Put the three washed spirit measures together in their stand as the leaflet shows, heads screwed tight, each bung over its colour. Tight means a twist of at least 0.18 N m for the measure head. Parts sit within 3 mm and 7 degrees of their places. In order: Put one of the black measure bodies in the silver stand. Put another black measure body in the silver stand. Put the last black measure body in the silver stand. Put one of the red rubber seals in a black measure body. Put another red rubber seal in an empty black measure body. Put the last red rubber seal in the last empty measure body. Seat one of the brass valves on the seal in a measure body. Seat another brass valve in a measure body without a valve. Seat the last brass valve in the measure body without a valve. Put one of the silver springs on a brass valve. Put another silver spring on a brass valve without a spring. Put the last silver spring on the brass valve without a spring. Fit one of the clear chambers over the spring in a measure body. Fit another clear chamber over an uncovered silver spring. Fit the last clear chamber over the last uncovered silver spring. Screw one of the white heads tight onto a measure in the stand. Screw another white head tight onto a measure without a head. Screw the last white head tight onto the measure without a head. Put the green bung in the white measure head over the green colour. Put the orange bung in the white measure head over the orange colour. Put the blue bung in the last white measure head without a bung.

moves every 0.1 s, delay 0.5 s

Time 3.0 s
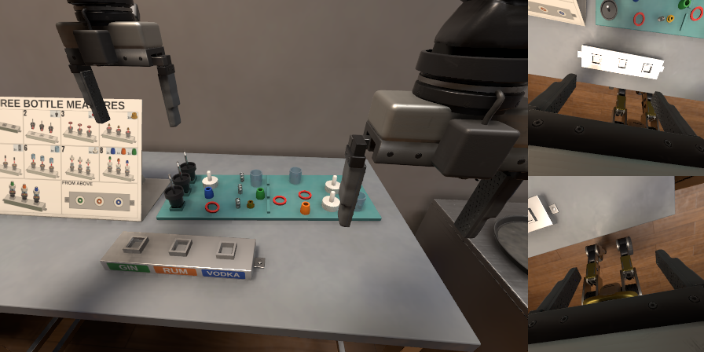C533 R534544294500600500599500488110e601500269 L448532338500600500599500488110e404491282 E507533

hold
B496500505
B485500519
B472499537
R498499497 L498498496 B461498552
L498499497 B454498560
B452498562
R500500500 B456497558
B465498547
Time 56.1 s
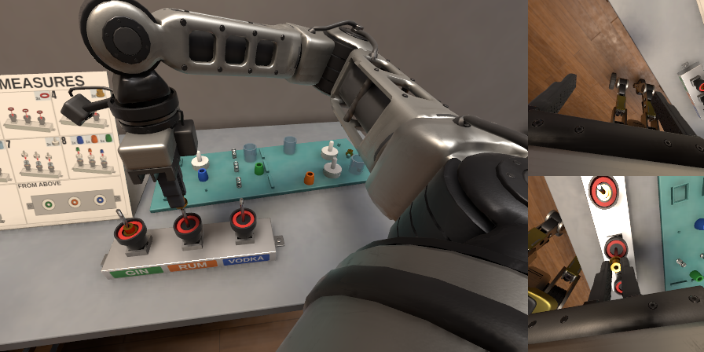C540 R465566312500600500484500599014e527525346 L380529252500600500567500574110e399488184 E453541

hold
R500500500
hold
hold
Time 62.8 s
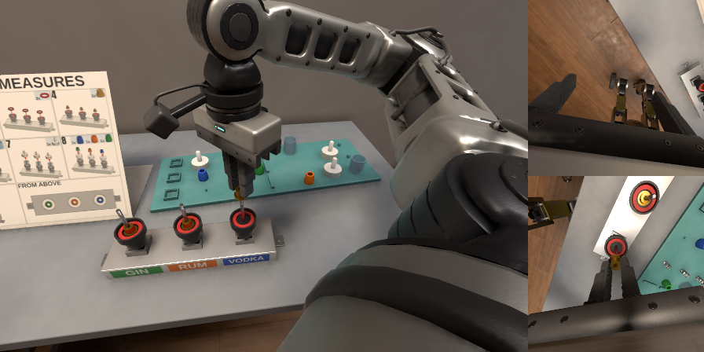C540 R489563315500600500424500566014e552526344 L380529252500600500567500574110e399487184 E453541

R500528500
R500524500500500500510
R500514500
hold
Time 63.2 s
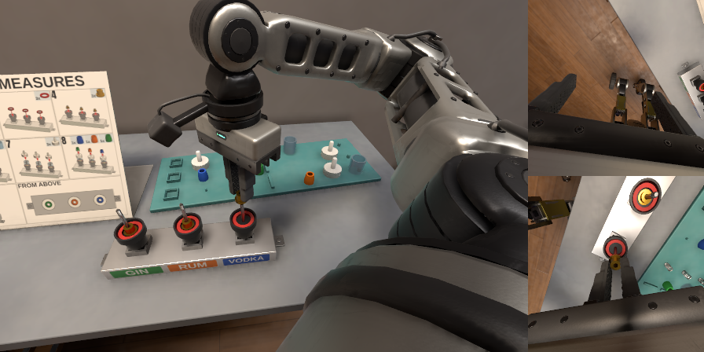C540 R489567315500600500425500566014e553528343 L380529252500600500567500574110e399487184 E453541

hold
hold
hold
R500486500
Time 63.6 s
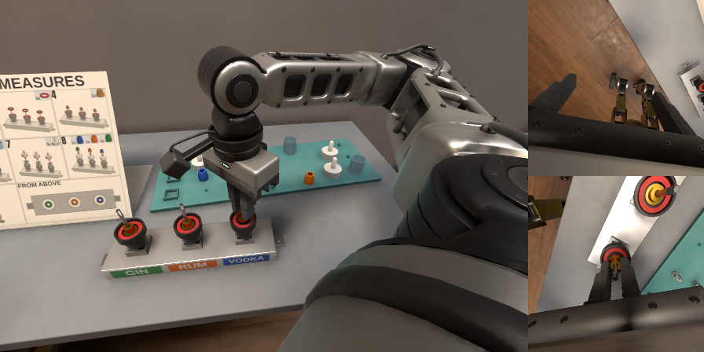C540 R489579315501600500424501566024e554532343 L380529252500600500567500574110e399487184 E453541

R500471501
R501460506
R504457515500500500504
R510475530
R513500544
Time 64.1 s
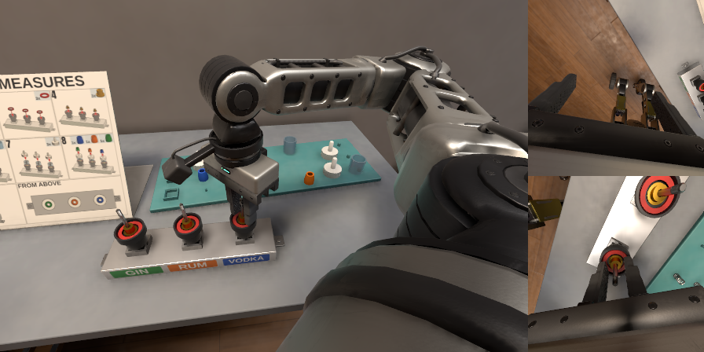C540 R489576315500600500424500566024e554531343 L380529252500600500567500574110e399487184 E453541

R506519552
R494529554e505506498
R481535551
R473538544
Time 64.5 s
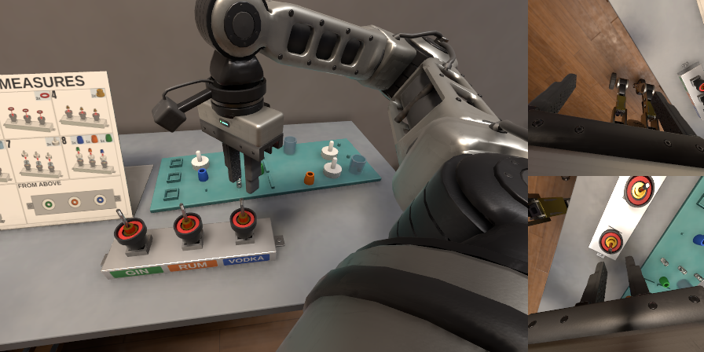C540 R491561322500600500424500566028e557528342 L380529252500600500567500574110e399488184 E453541

R478545530
R487550517
R495541508
R498527502
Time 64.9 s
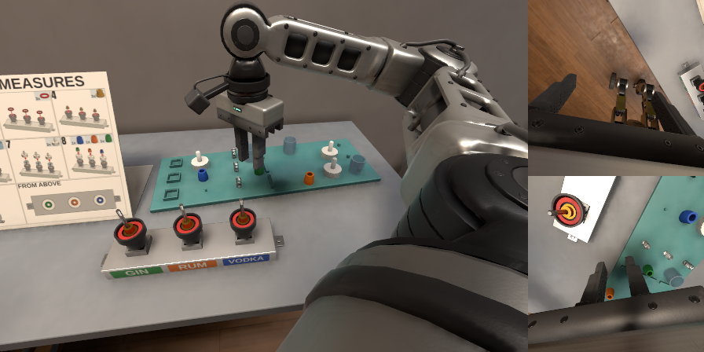C540 R489572345500600499425501566028e559531342 L380529252500600500567500574110e399488184 E453541

R499513500
hold
R500501500
hold
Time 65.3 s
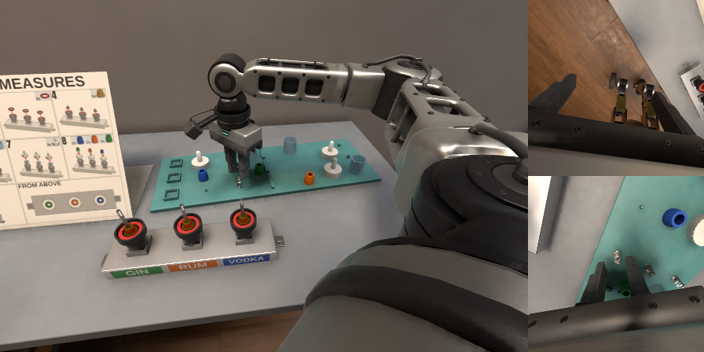C540 R482591354501600499425501566028e553537343 L380529252500600500567500574110e399488184 E453541

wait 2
R500500499500500500481
hold
R500500500
hold
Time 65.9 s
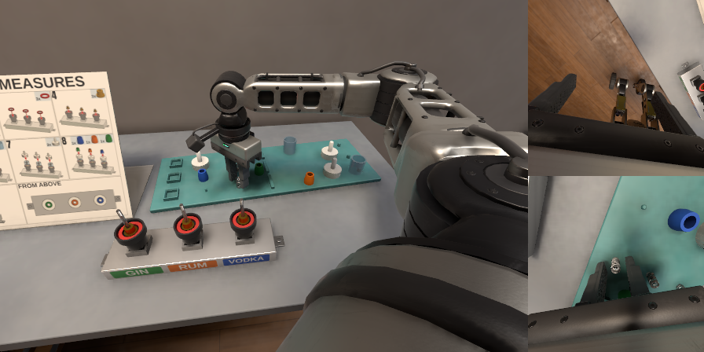C540 R482594354500600500424500566028e553538343 L380529252500600500567500574110e399488184 E453541

R500492500
R499479500
R493465493
R483455481e485486505
R473455470e472485507
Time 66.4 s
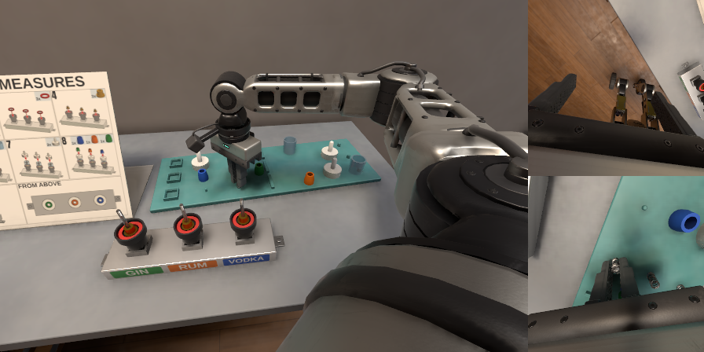C540 R482594354500600500425500566012e553538343 L380529252500600500567500574110e399488184 E453541

R464464461e461486506
R460471456
R459472455
R459472454e448481496
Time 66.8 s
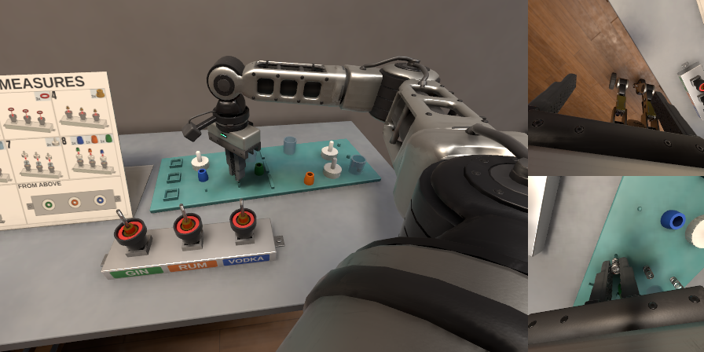C540 R479580350500600500425500566012e550534344 L380529252500600500567500574110e399488184 E453541

R459472454e451472491
R461477458e453475487
R465487462e458486486
R475502472e470496489
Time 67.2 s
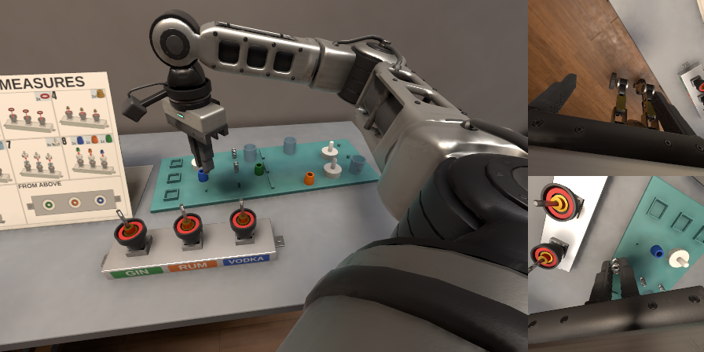C540 R464567334500600500424500566012e530528346 L380529252500600500567500574110e399488184 E453541

R487517485
R495519495
R498510499
R500502500
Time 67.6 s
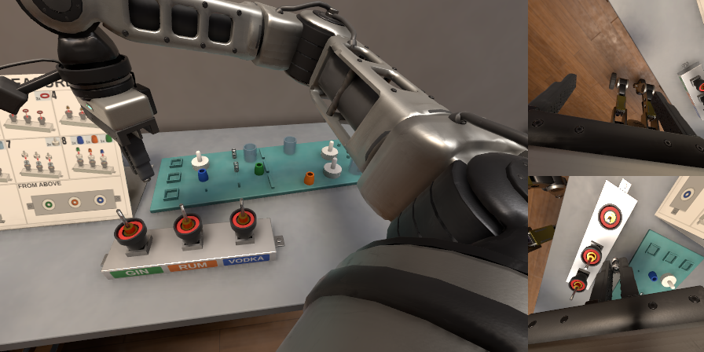C540 R445556313501600500425500566012e509518341 L380529252500600500567500574110e399488184 E453541

hold
hold
hold
R500503501
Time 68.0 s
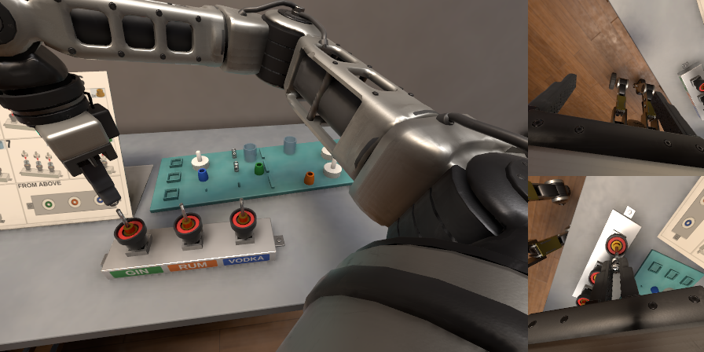C540 R441562308500600500425500566012e505520339 L380529252500600500567500574110e399487184 E453541

R500506501
R500508501
R500510500
R500516500
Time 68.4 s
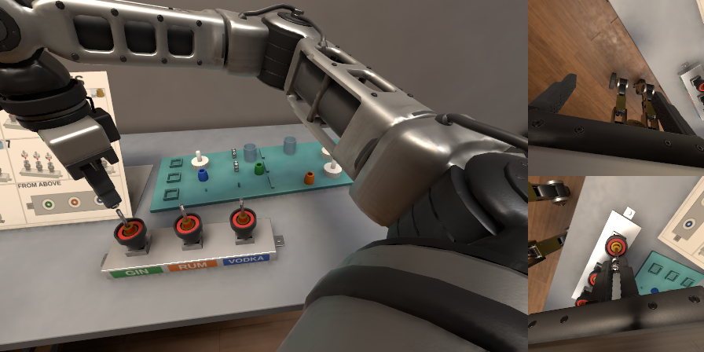C540 R441562309500600500425500566012e505520340 L380529252500600500567500574110e399487184 E453541

R500520500
R500520500
R500517500500500500512
R500510500
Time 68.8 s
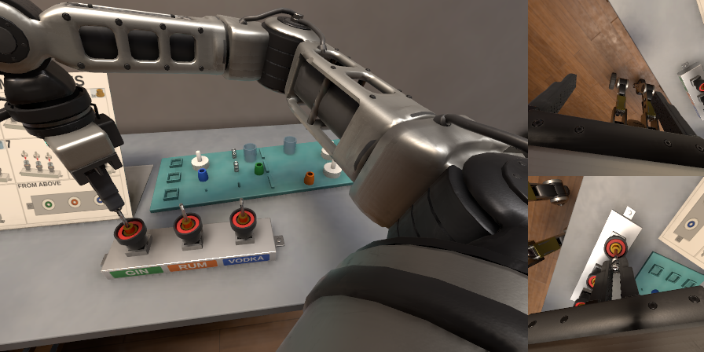C540 R441566309500600500424500566012e505522340 L380529252500600500567500574110e399487184 E453541

hold
R500500500
hold
hold
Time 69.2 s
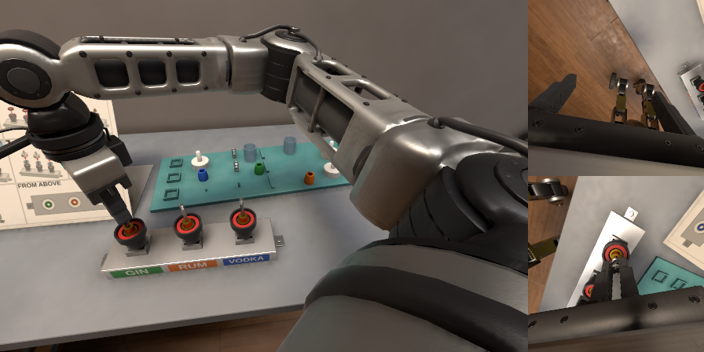C540 R441574309500600500424500566013e506526341 L380529252500600500567500574110e399487184 E453541

R500487501
R501474502500500500504
R506462509
R512459519
R521473533e527488507
R528493544e537498510
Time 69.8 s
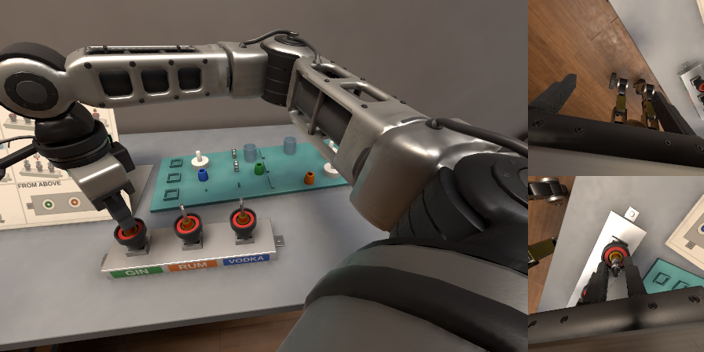C540 R442572309500600500425500566024e506526341 L380529252500600500567500574110e399487184 E453541

R531509549e541508510
R531519549e540513508
R531522549
R531523549
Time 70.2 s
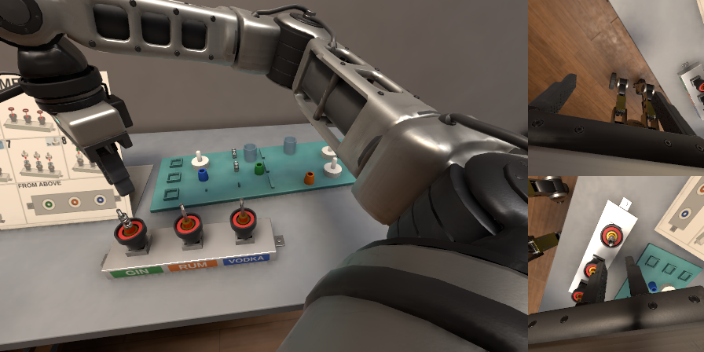C540 R447558318500600500424500566028e513519342 L380529252500600500567500574110e399488184 E453541

R531523549
R530524549
R530527547
R527531542
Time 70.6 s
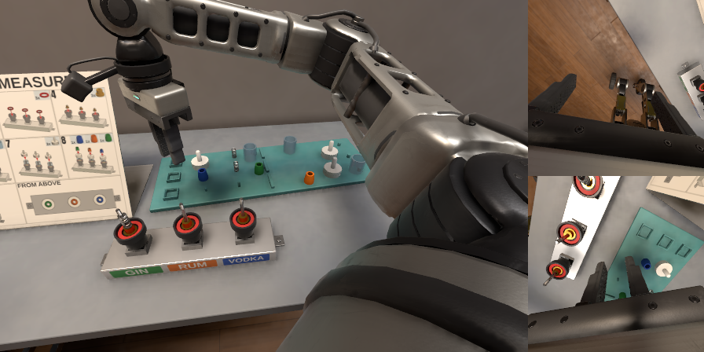C540 R462565342500600500424500565028e531524346 L380529252500600500567500574110e399487184 E453541

R518538529e513508499
R509543515
R503535505
R501523501
